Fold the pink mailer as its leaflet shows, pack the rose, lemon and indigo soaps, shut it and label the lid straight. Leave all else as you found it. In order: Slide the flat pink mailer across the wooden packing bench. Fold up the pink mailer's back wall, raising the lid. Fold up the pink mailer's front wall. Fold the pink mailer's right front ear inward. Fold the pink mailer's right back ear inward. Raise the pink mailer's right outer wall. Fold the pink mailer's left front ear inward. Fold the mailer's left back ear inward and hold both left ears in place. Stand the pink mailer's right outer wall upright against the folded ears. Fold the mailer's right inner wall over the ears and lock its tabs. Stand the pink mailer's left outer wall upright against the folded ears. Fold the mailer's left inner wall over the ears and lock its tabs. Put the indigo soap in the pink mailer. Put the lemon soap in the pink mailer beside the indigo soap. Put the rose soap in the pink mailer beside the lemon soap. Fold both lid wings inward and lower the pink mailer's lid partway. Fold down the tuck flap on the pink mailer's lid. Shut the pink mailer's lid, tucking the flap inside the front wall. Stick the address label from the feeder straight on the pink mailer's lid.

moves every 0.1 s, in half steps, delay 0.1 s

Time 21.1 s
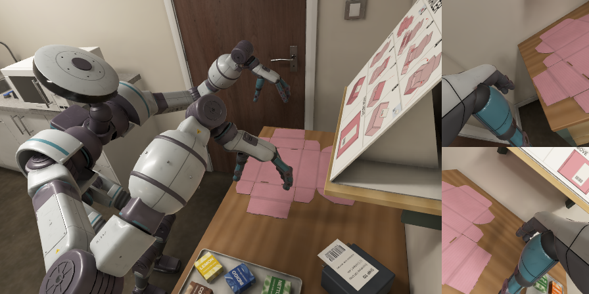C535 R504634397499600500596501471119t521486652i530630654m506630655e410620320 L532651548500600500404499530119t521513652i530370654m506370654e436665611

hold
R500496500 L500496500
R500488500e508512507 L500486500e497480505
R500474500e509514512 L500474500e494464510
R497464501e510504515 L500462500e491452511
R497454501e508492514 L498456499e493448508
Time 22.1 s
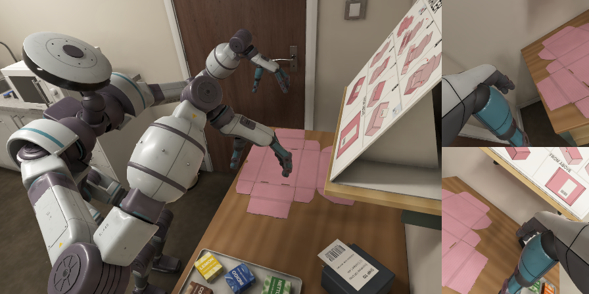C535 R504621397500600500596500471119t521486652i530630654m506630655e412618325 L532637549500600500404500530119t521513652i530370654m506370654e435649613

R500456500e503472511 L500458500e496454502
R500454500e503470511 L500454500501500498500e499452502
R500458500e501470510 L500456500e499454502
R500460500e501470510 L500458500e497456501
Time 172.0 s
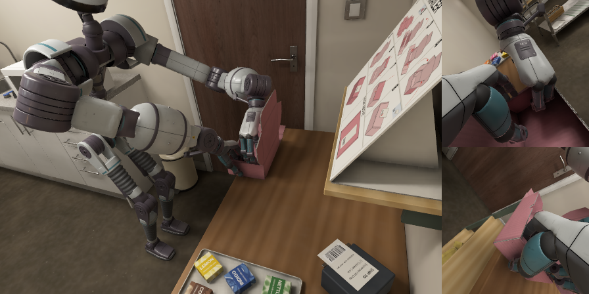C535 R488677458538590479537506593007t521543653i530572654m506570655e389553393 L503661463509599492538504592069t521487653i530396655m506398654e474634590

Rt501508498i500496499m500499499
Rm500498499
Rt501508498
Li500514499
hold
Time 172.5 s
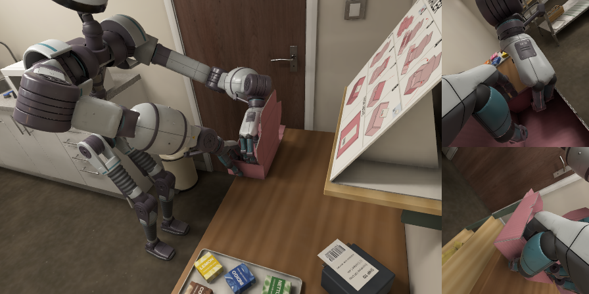C535 R488677458538590479537506593006t521544653i530571654m506570654e389553393 L503661463509599492538504592069t521487653i530396655m506398654e474634590

hold
Lm501484502
Li500514499m501483502
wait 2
Rt501504499i500498500m500499500
Rt500501500i500500501m500499500 Li499515499
Rt500499500i500501500m500501500
hold
Rt500499500i500502500m500502500 L502532501m501482502
Rt500499500i500503500m500502500
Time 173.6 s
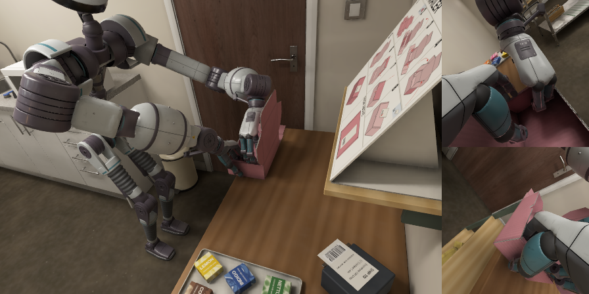C535 R488677458538590479537506593008t521543654i530571654m506571654e390553393 L503661463509599492538504592069t521487653i530397655m506398654e474634590

Rt500498500i500504500m500502500
Ri500505501m500502500
Ri500505501 Li499516499
hold
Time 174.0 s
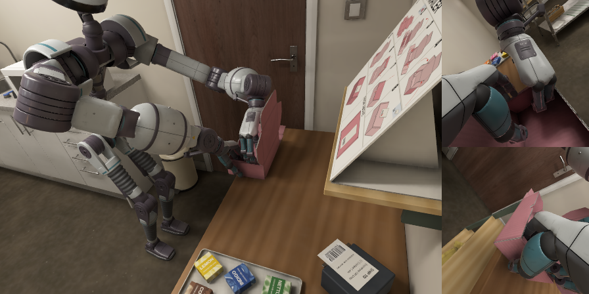C535 R488677457538590479537506593011t521541654i529572653m506573654e390553393 L503661463509599492538504592069t521487653i530397655m506398654e473634590

Ri501505501 Lm501481502
L502536501
Ri501505501 L502538501511504497500
L502542501
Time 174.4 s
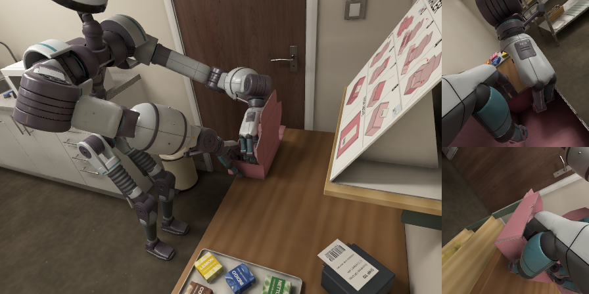C535 R488677457538590479537506593013t521541653i530574653m506574655e390553393 L503661463509599492538504592069t521487653i530397655m506398654e473634590

L502542501511504497500
L502542501m502480502
Ri500504502 Li500517498
L502542501513502498500
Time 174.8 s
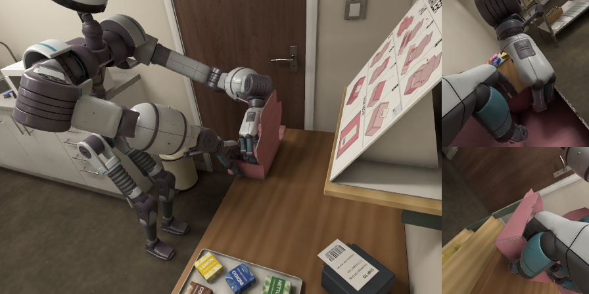C535 R488677457538590479537506593013t521541653i530575653m506574655e390553393 L503661463509599491540505592069t521487653i530396655m505398654e473635590

hold
Lm502480502
L502536501
L502526501i500518499m502479502
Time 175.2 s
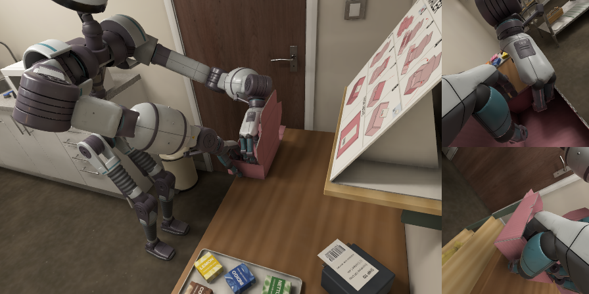C535 R488677458537590479537506593013t521541653i530574654m506574655e390553393 L503661463508599490540506592069t521487653i530396654m506398654e473635590

L502516501
L500506500m502479502
L499502502
Ri500505501 L501502503m501482501
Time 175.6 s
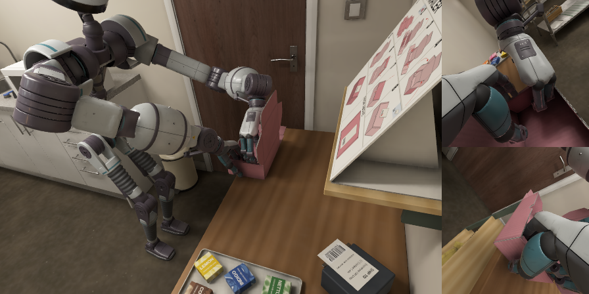C535 R488677458537590479537506593014t521541653i530576654m506574655e389553393 L503661463509599493540503592073t521487653i530400655m507386656e474634590

L505504507m499512499
Rm500497499 L506504510i500509499m498518499
Ri501500500 L504508509i500508499m499515499
Ri501499500m500495498 L503514506i501507499
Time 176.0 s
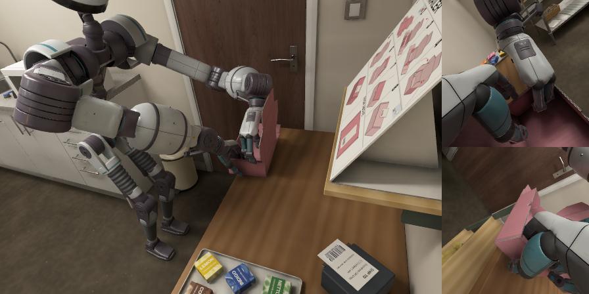C535 R488676458538590480537506593017t521541653i530579655m506577655e389553393 L504661464509599495540501592068t521487653i529404655m506393655e474633589

Ri500498500m500494498 L501520505i501506499
Ri500497500 L501526505i501505499
Rm501493498 L501530505i501504499
Ri500496499m501493497 Li502503500
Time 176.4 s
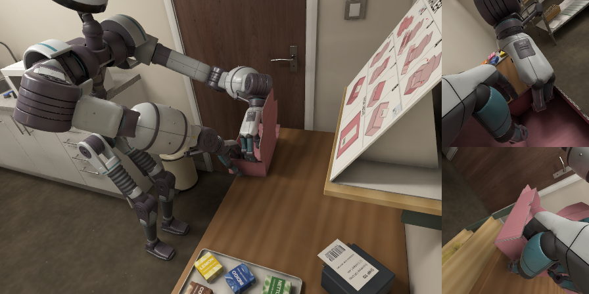C535 R488676458538590479537506593016t521541654i530578655m506576655e390553393 L504661464509599494540502592067t521487653i529403654m506396655e474633590

Rm501493497 Li502502501
Ri500496499m500493497 Li502502501
Ri500497499m500493497 Li502501501
Ri500497499m500493497 Li503501501
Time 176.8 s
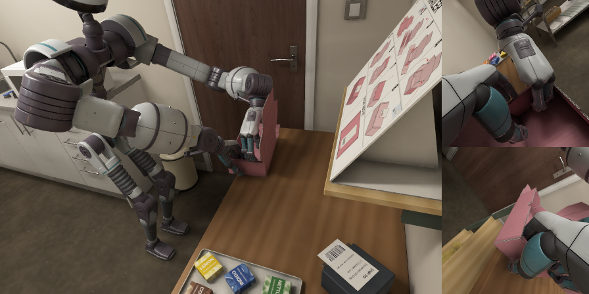C535 R489677458538590480537506593014t521541654i530576654m506575655e390553393 L504661464508599493540504592067t521486653i529401654m506396655e474634590

Rt501504500i501500500m500498499 Li503500501
Rt501506500m500499500 Li503500501
Rt500506500 Li503499501
Rt500506499m500499499 Li503498501
Rt500505499m500499499
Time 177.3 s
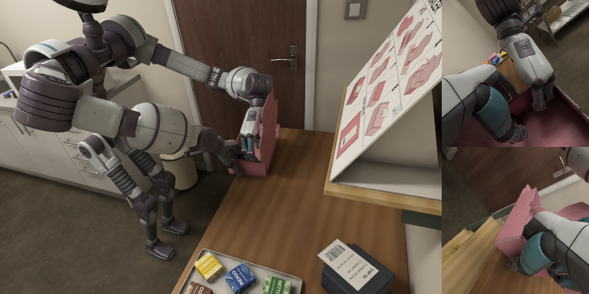C535 R489677458538590479537506593010t522546654i530576655m506576655e390553393 L504661464508599492540504592068t521486653i529401654m506396655e474634590

Rt500501499i500499500m500498499 Li503497501
Rt500503499i500497499m500496499
Rt501508497i500494498m500495498 Li503496501
Rt501510497i500492498m500494498
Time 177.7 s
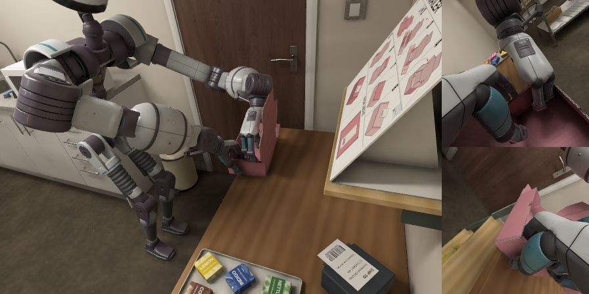C535 R488677458538590479537506593008t521549653i530577655m506577655e389553393 L504661464508599492540504592068t521486653i530400654m506396655e474634590

Li503496501
hold
Li503496501
Li503496501
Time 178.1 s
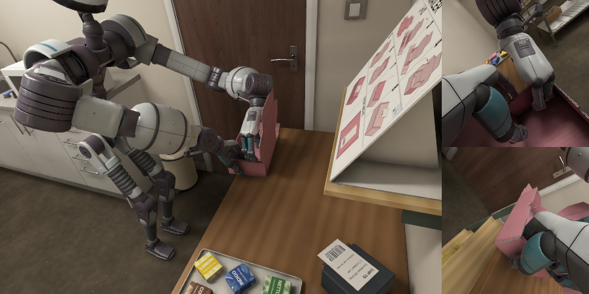C535 R488677458538590479537506593006t521550653i530575654m506576655e390553393 L504661464508599492540504592069t521486653i530399654m506396655e474634590

hold
L498516499i503496501
L498496499
L494480487
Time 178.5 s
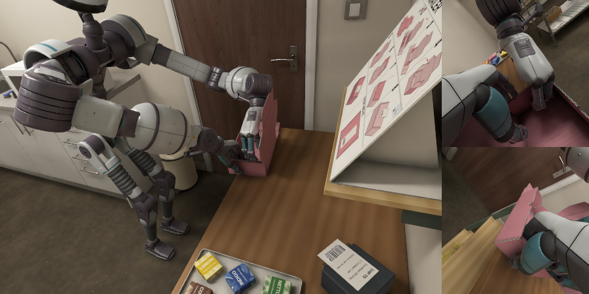C535 R488677458538590480537505593006t521549653i530575654m506575655e390553393 L504661465508599493540503592069t521486653i530398655m506396655e474634590

L488468465505498496500
L477472445504494498500i498502500e510480455
L470490433503492499500i497503499e503488448
L470502429500492500500
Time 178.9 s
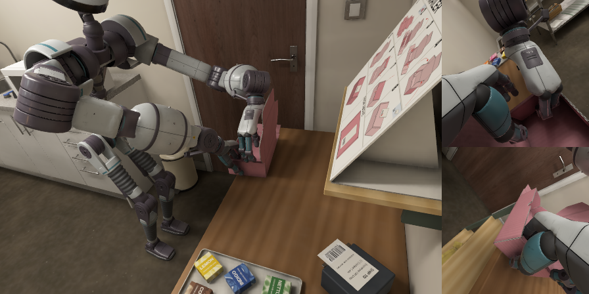C535 R488677458538590479537506593005t521549653i530575654m506575655e389553392 L501656459510599496538500592071t521486653i532395656m506396655e476631585

L472510430500492500500
L478514447500494500500
L490508473
hold
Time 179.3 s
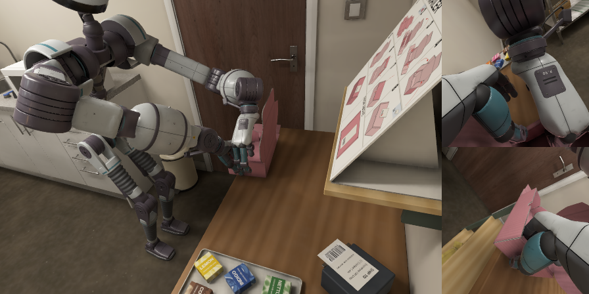C535 R488677457538590479537506593005t521549653i530575654m506575655e389553393 L496657445510599497533499594069t521487653i530397655m506396655e474630574

hold
hold
hold
hold
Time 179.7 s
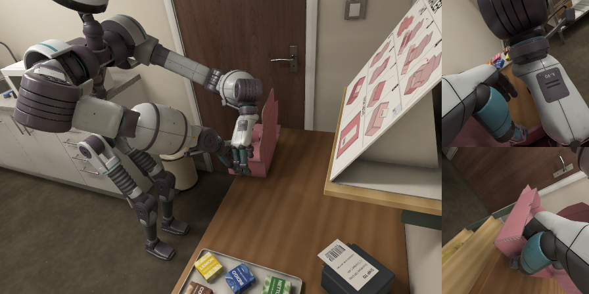C535 R489677458538590479537506593005t521549653i530574654m506575655e389553393 L496657445510599497533500594069t521487653i530397655m506396655e474631573

L500504500
hold
hold
L501504498
hold
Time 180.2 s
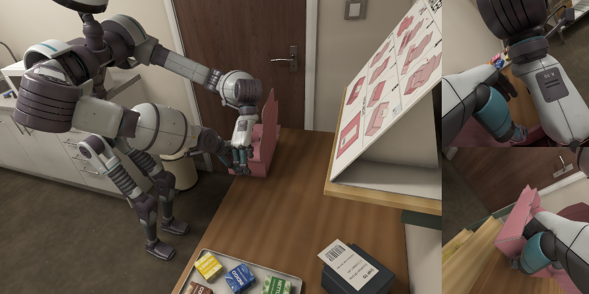C535 R489677458538590479537506593005t521549653i530574654m506575655e389553393 L496657445510599497533500594069t521487653i530397655m506396655e474631573

hold
L499508497
L500514496
L500520496
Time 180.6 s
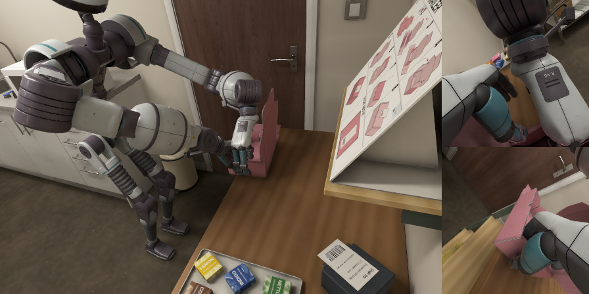C535 R489677458538590479537506593005t521549653i530574654m506575655e389553393 L495658445510599497533500594069t521487653i530397655m506396655e474631573

L502518497
L501518498
L500516500
L500518500
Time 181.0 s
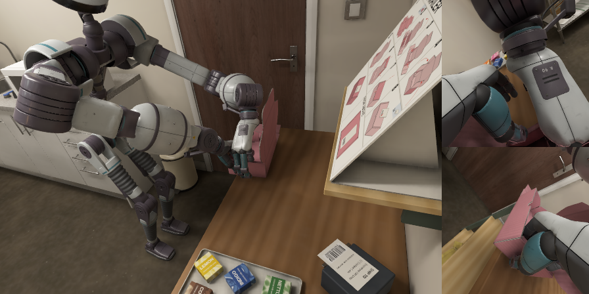C535 R488677458538590479537506593005t521549653i530574654m506575655e389553393 L496661444510599497533500594069t521487653i530397655m506396655e473632573

L500524500
L503524499
Lt502500500
hold
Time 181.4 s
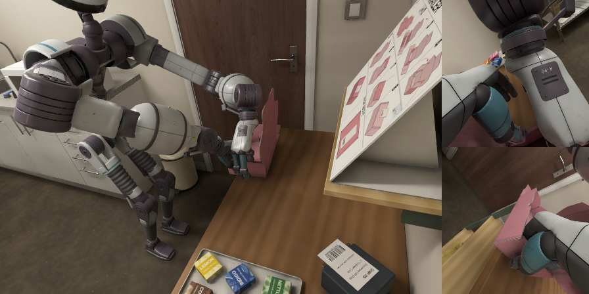C535 R488677458538590479537506593005t521549653i530574654m506575655e390553393 L495662444511599498533498594070t520487653i530397655m506396655e473632572

Lt503499501
Rt501507498i500496499m500497499
Rt500502499i500499499m500499499 Lt504499501
Rt500499500i500501500m500501500
hold
Rt500499500i500501500m500501500 Lt504499501
Ri500502500m500501500
Rt500499500i500503501m500502500 Lt504499501
Rm500501500 Lt505499501
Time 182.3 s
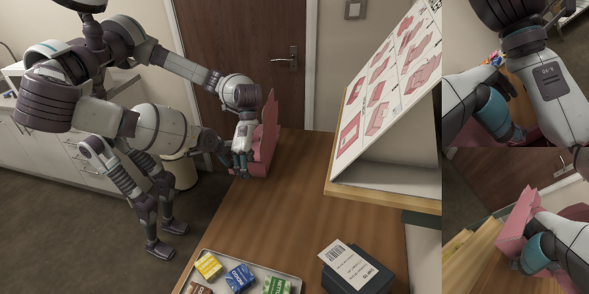C535 R488677457538590479537506593009t521547653i529575654m506578655e389554393 L495662444511599499533497594070t520487653i530397655m506396655e473632572

Ri501503501
Ri501503501m500499500 L502526501
Ri501504501m500498500 L502528501t505499500
Rm500498500 L502532501
Rm500498500 L503534502
Ri501504501 L503534502t506498501
hold
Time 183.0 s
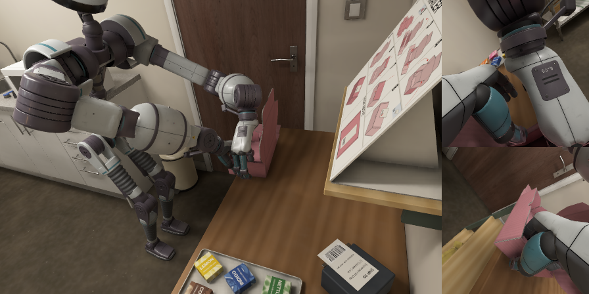C535 R488677457538590479537506593009t521547653i530576654m506577655e389553393 L495662444512599499533497594070t520488653i530397655m506396655e473632572

Ri501504501m500498499
hold
Rm500497499
Ri500505501 L502536501t507498501
L502538501
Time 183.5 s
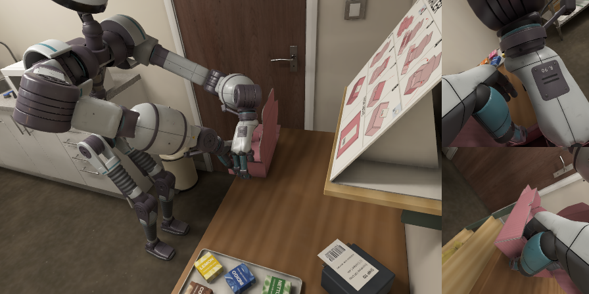C535 R488677458538590479537506593009t521547653i530576654m506576655e389554393 L495662444512599500533496594070t520487653i530397655m506396655e473631572

L502540501
Rm501497499 L503542502
L503542502
Ri501505502 Lt508498502
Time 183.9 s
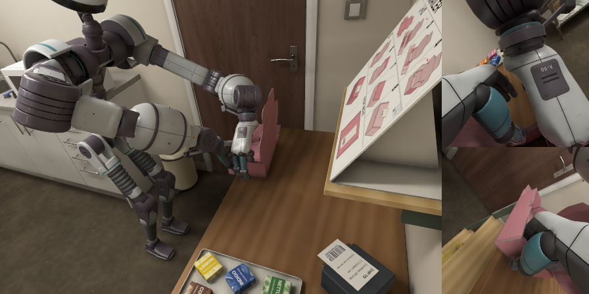C535 R488677458538590479537506593009t521547653i529577654m506576655e390554393 L495663444512599500533496594070t520487653i530397655m506396655e473632572

hold
Rm500496498
Rt500499500i501506501m500497498 L503536502t509500501i500497500m500498500
Rt500494500i501510501m500500498 L503520502t509505501i500494500m500495500
Rt501488500i501516500m500505498 L503500502t509510501i500491500m500491500
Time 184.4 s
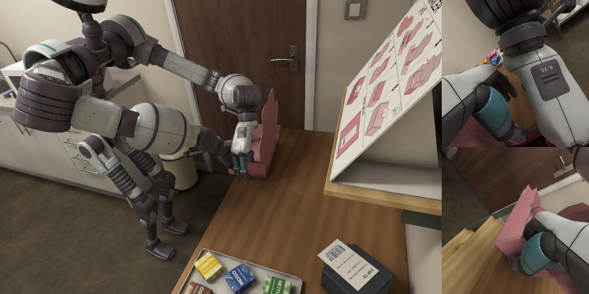C535 R488677458538590479537506593010t521547653i530577654m506576655e390553393 L495663444513599500533495594070t520487654i530397655m506396655e473631571

Rt501485501i501521501m499510499 L503480502t509515500i500490500m500489500
Rt500485500i501526501m499514499 L502464508t508520499i500489500m500489500
Rt500487500i501527500m500516500 L501458542492496502500t500517498i500489500m500489500
Rt500488500i501527499m500512501 L500462579493488500500t494510498i500491500m500489499
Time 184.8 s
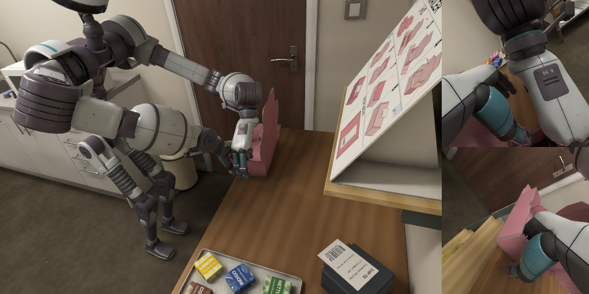C535 R489677457538590479537506593036t521532653i530590654m506586653e389553392 L496659444511599498533498594097t529502654i530385655m506384655e474631573

R501506503t500488500i501524498m500509501e496516495 L505476594491478499500t493506498i500491499m500489499
R502504504t500488500i501522498m500508501e492520493 L507486583488468500500t494506497i500490497m500489498
R502500501t500489500i501515498m500508501e491520492 L509496568487464499500t497509495i500489495m500489496
R502492501i501508499e491514495 L510496557487462499500t499511494i500489494m500490495
